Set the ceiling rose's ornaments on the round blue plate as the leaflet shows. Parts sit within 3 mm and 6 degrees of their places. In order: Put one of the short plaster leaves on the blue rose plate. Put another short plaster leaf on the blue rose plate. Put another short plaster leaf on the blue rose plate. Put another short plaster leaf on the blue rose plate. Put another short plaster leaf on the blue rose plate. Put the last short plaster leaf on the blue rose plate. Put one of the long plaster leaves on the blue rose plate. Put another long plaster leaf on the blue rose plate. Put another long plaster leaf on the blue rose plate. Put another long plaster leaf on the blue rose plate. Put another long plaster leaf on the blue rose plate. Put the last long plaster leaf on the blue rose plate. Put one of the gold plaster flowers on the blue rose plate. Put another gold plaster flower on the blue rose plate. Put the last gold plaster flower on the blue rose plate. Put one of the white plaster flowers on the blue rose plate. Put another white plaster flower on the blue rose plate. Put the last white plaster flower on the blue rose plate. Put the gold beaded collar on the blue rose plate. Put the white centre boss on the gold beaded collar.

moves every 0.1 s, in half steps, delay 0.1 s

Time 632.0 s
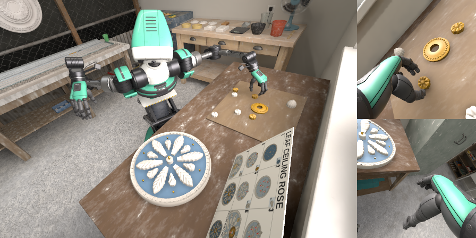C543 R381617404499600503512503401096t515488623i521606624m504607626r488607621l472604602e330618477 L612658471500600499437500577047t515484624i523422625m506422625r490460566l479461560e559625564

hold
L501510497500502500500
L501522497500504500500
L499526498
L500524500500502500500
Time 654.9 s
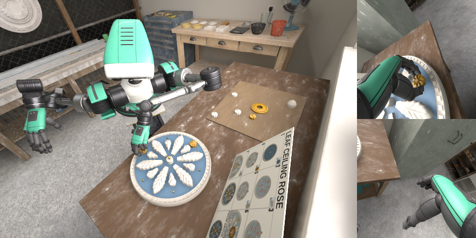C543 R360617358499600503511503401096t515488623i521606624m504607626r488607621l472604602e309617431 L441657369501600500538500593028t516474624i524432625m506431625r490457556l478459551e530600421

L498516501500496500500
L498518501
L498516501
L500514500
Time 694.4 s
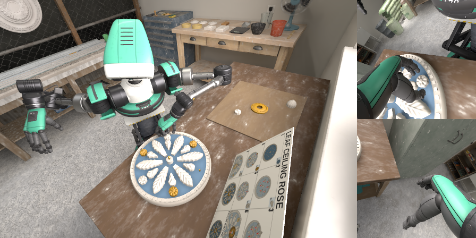C543 R360617358499600503511503401096t515488623i521606624m504607626r488607621l472604602e309617431 L473654392500600499598500520046t515484624i524423626m506423625r490460564l478461559e552614455

L588476537503478501500
L597492541503474501500
L600498541502474499500
L600500541502474499500
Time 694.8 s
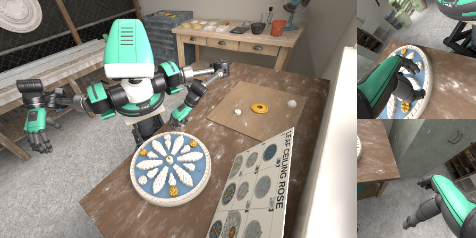C543 R360617358499600503511503401096t515488623i521606624m504607626r488607621l472604602e309617431 L491649400500600499593500537046t515484624i524423626m506423625r490460566l478461560e554616475

L598500542502474499500
L598500542502474499500
L600502541502474499500
L600502541502474499500e470510571
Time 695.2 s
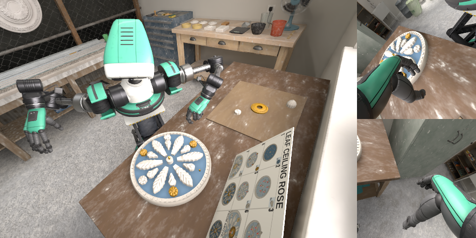C543 R360617358500600503511503401096t515488623i521606624m504607626r488607621l472604602e309617431 L515649410500600499583500556046t515484624i524423626m506423625r490460566l478461560e547619502

L600500541502474499500e471512561
L599500540502474499500e473514549
L599500540502474499500
L598502542502474499500
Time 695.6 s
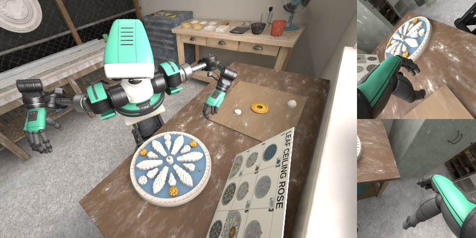C543 R360617358499600503511503401096t515488623i521606624m504607626r488607621l472604602e309618431 L533649418500600500572501569046t515484624i524423626m506423625r490460566l478461560e542621511

L598500542502474499500
L599500540499474498500
L599500540499474498500
L594506540502474499500e492506510
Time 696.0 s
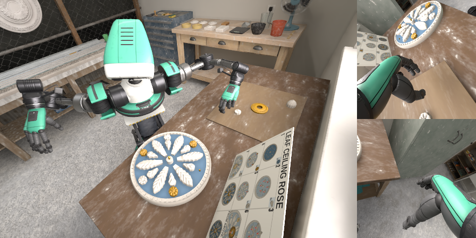C543 R360617358499600503511503401096t515488623i521606624m504607626r488607621l472604602e309618431 L555649427500600499557501582046t515484624i524423626m506423625r490460566l478461560e538621517

L588512537502476499500e496508505
L571522530502482499500
L549532520502486499500
L527534511
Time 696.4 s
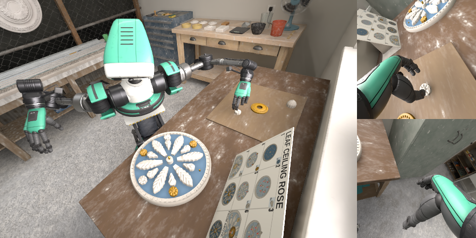C543 R360617358499600503511503401096t515488623i521606624m504607626r488607621l472604602e309617431 L573654435499600500542500591046t515484624i524423626m506423625r490460566l478461560e536622519

L513526505501496497500
L504514502
hold
hold
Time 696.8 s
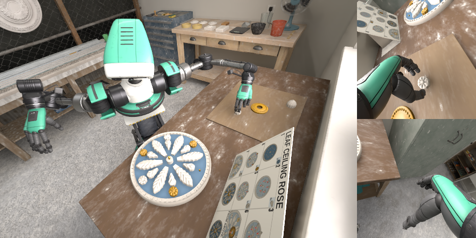C543 R360617358499600503511503401096t515488623i521606624m504607626r488607621l472604602e309617431 L575658436500600500541500591046t515484624i524423626m506423625r490460566l478461560e536622519

hold
hold
L501512497498500501500
L499522496
L501528497
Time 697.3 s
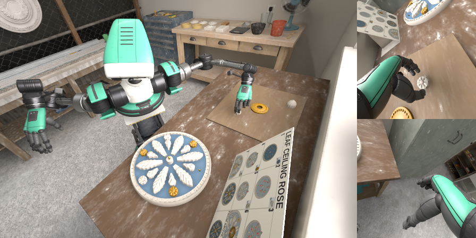C543 R360617358499600503511503401096t515488623i521606624m504607626r488607621l472604602e309617431 L574660435500600500541500591046t515484624i524423626m506423625r490460566l478461560e536622519

L500526500
L500520500
L499512498
hold
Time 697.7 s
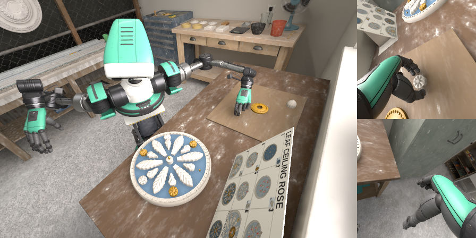C543 R360617358499600503511503401096t515488623i521606624m504607626r488607621l472604602e309617431 L575664435500600499541501591046t515484624i524423626m506423625r490460566l478461560e536622520

L500502500
Lt500497500i500504499m500502500
Lt500491500i500510499m500508500
Lt500488500i500512500m500512500
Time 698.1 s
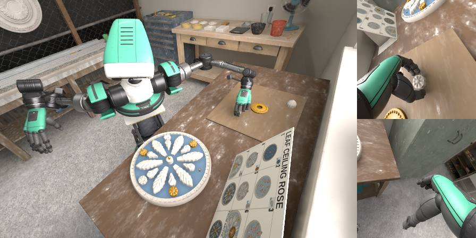C543 R360617358499600503511503401096t515488623i521606624m504607626r488607621l472604602e309617431 L575665435500600499541501591039t515481624i524428625m506426625r490460566l478461560e536622520

Lt500498500i500501500m500502500
Lt501493498i499502499m500501499r500500499l501500499
Lt502481495i499507498m500506497r500500497l501500497
Lt503473491i498513496m500512495
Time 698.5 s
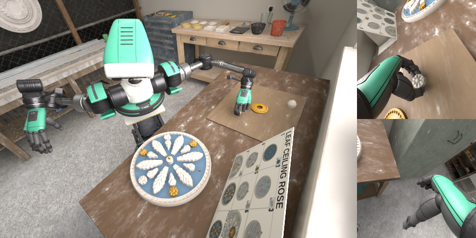C543 R360617358499600503511503401096t515488623i521606624m504607626r488607621l472604602e309617431 L575665435500600499541501591031t515476624i524430625m506430625r490460565l479461559e536622520

Li498514496r500500497l501500497
Lt502475492i498516496m499514496r500500497l501499497
hold
Lr500500497l500500498
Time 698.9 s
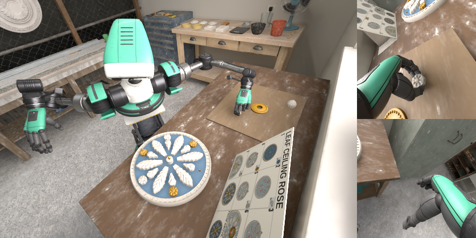C543 R360617358499600503511503401096t515488623i521606624m504607626r488607621l472604602e309617431 L575665435500600499541501591029t515475624i524431625m506431625r490460561l479460555e536622520

Lt503474491l500500498
Lr500499497l500500498
L500496500
L500482500
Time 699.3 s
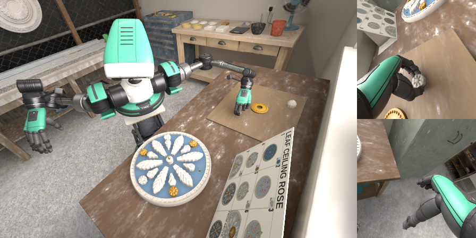C543 R360617358499600503511503401096t515488623i521606624m504607626r488607621l472604602e309617431 L575665435500600499541501591029t515475624i524431625m505431625r490460558l479460553e536622520

L499464498t502474492r500499499l500499499
L491444487
L480432470
L461442446m500512495r499499499l500499499
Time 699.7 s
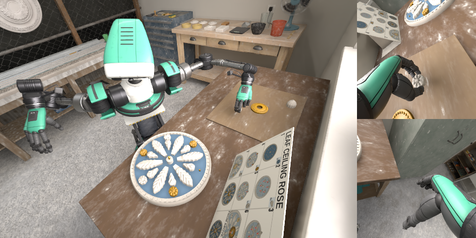C543 R360617358499600503511503401096t515488623i521606624m504607626r488607621l472604602e309617431 L573654432500600499541501591027t515474624i523433625m505431625r490459557l478459552e537621518

L446462428
L439482416
L438494412500498500500
L438500412
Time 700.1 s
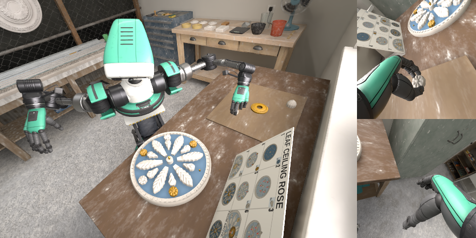C543 R360617358499600503511503401096t515488623i521606624m504607626r488607621l472604602e309617431 L562649417500600500541500591027t515475624i524433625m505431625r490458556l478459551e541620513

L436500413
L436500413
L436500413
L436498413497498499500
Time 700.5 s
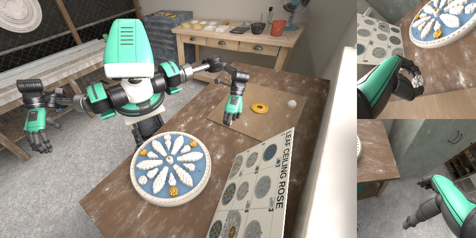C543 R360617358499600503511503401096t515488623i521606624m504607626r488607621l472604602e309617431 L549649398500600500540500592027t515475624i524433625m505431625r490458556l478459551e548619501

L436498413
L436500413e519490417
L438500412e514486416
L438498412e507486411
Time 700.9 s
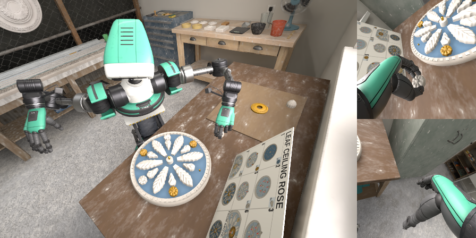C543 R360617358499600503511503401096t515488623i521606624m504607626r488607621l472604602e309618431 L533649376500600500539500592027t515475624i524433625m505431625r490458556l478459551e553617479

L436498413500498500500e502490410
L437500414e495490407
L439502413e488488407
L439502413
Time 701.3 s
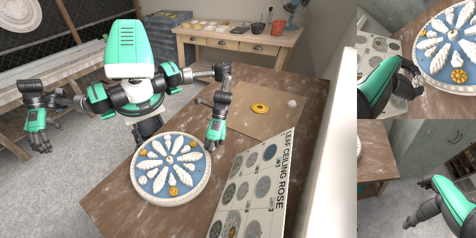C543 R360617358499600503511503401096t515488623i521606624m504607626r488607621l472604602e309618431 L522649360500600501539500592027t515475624i524433625m505431625r490458556l478459551e553615464

L443504418497498499500
L455514436
L469522454
L482526473
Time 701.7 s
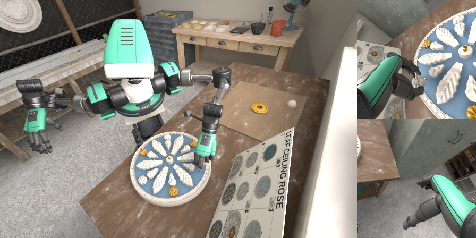C543 R360617358499600503511503401096t515488623i521606624m504607626r488607621l472604602e309618431 L510651344500600500538500592027t515475624i524433625m505431625r490458556l478459551e549614446

L491524487
L498514494
hold
hold
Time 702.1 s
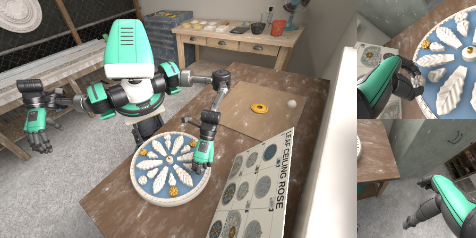C543 R360617358499600503511503401096t515488623i521606624m504607626r488607621l472604602e309618431 L509655341500600500538500592027t515475624i524433625m505431625r490458556l478459551e547615442

hold
L500512500500488500500
L498524501500478500500e502492506
L498526501500484500500e501498502
L500518500e501504502
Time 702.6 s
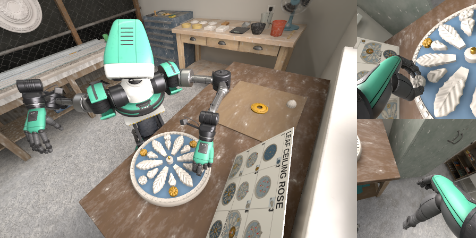C543 R360617358499600503511503401096t515488623i521606624m504607626r488607621l472604602e309618431 L509658341500600500530500595027t515475624i524433625m505431625r490458556l478459551e548615442

L500516500500498500500
L500510500
hold
hold
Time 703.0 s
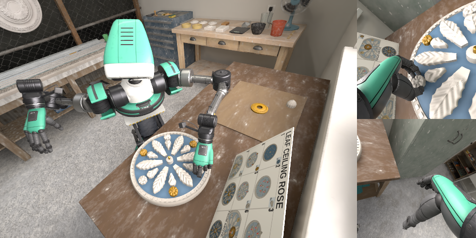C543 R360617358499600503511503401096t515488623i521606624m504607626r488607621l472604602e309618431 L508661341500600499528501596027t515475624i524433625m505431625r490458556l478459551e548616442

Lt501480494i499509497m500509497r500499500
Lt500493498i500503499m500503499
Lt500501500i500499500m500499500r500501500
L500502500t500501500i500499500m500499500r500501500
Lt500501500i500498500m500498500
Lt500502500i500498500m500498500
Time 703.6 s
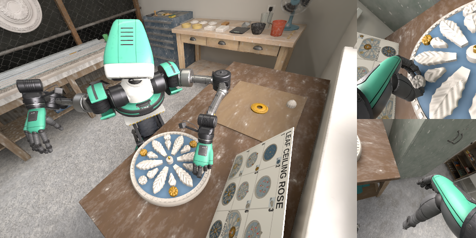C543 R360617358499600503511503401096t515488623i521606624m504607626r488607621l472604602e309618431 L508661341500600499528501596032t515477624i524431625m505429625r490458556l478459551e548616442

Lt500506500i500494500m500494500r500500501l500501501
L500500500t500507500i500494500m500494500r500502503l501502503
Lt500504500i500495500m501497500r500501506l501501505
Lr500501504l500501503
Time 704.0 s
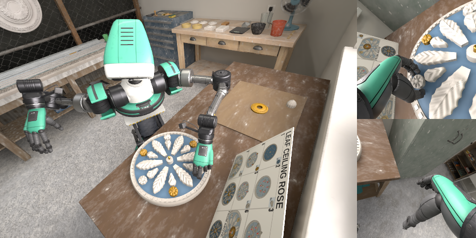C543 R360617358499600503511503401096t515488623i521606624m504607626r488607621l472604602e309618431 L509662341500600500528500596044t515483624i524426625m505424625r490460558l478460553e548616442

L500496500r500500503l500500502
L500482500r500500502l500500502
L502464503t500502500i500496500m500497500r500500502
L517448518500498500500t500508500i500491500m500491500r500500502
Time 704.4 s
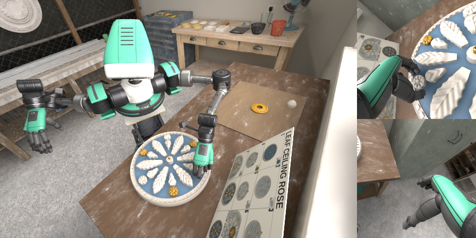C543 R360617358499600503511503401096t515488623i521606624m504607626r488607621l472604602e309618431 L509659341500600500528500596045t515484624i524424625m506424625r490460563l478461556e548615442

L536444536500496500500t500513500i500486500m500486500r500500502l500500502
L557458556500492500500t500517500i500484500m500484500r500500502
L571478570500490500500t501517500i500483500m500483500r500500502e523498581
L579492577500490500500t501516499i499487500m500484501l501500501e521504592
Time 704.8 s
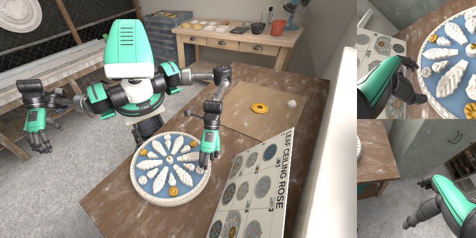C543 R360617358499600503511503401096t515488623i521606624m504607626r488607621l472604602e309618431 L520649352500600499522501597084t515502625i524403625m506404625r490460565l478461559e552613455

L580498579500492500500m500490500e515508594
L579500577500490500500i500496499e508512591
L579500577500490500500e501510588
L579500577503490501500
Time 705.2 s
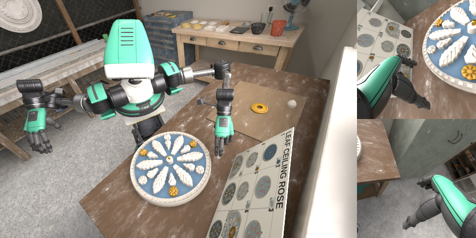C543 R360617358499600503511503401096t515488623i521606624m504607626r488607621l472604602e309618431 L534649367500600498516502599096t516512623i524395625m507394625r490460566l479461559e554615471

L579500577503490501500
L577500578500490500500
L579500577500490500500
L579498577502490499500
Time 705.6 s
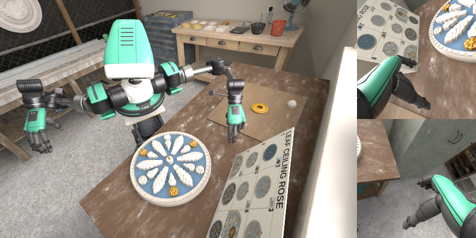C543 R360617358499600503511503401096t515488623i521606624m504607626r488607621l472604602e309618431 L551649384500600498509502600096t516512623i524395625m507394625r490460566l479461559e552618489

L579500577502490499500
L579498577501490502500
L577498576501490502500
L577500578500490500500
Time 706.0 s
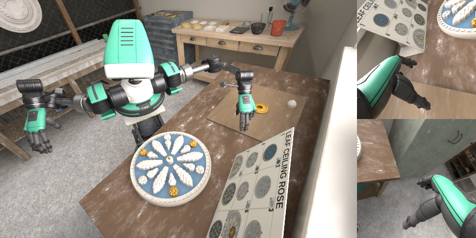C543 R360617358499600503511503401096t515488623i521606624m504607626r488607621l472604602e309618431 L568649401500600498501502600096t516512623i524395625m507394625r490460566l479461559e547620502

L577500578502490499500
L579498577502490499500e484508530
L577500576500490500500e487510523
L577500576500490500500e488508518
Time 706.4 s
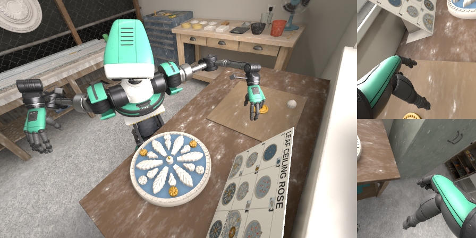C543 R360617358499600503511503401096t515488623i521606624m504607626r488607621l472604602e309618431 L587649419500600498493502600096t516512623i524395625m507394625r490460566l479461559e542621511

L576500577500490500500e492504513
L575506575502490499500e494504509
L571512570502490499500
L557524556500492500500
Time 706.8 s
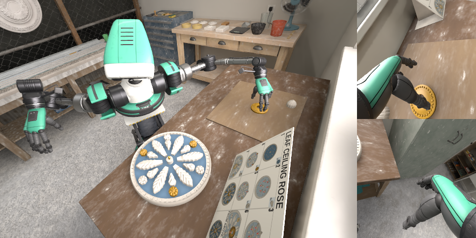C543 R360617358499600503511503401096t515488623i521606624m504607626r488607621l472604602e309618431 L601650434500600498486502599096t516512623i524395625m507394625r490460566l479461559e541622513

L537532538
L521532520
L509528510502498499500
L502516503
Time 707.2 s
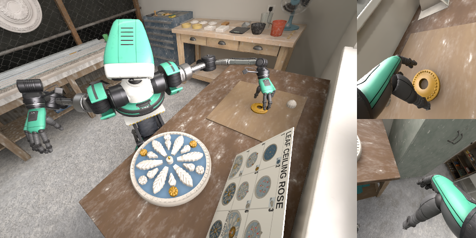C543 R360617358499600503511503401096t515488623i521606624m504607626r488607621l472604602e309618431 L608657441500600498483502599096t516512623i524395625m507394625r490460566l479461559e540622514

hold
hold
hold
L500500500
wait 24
L501510497
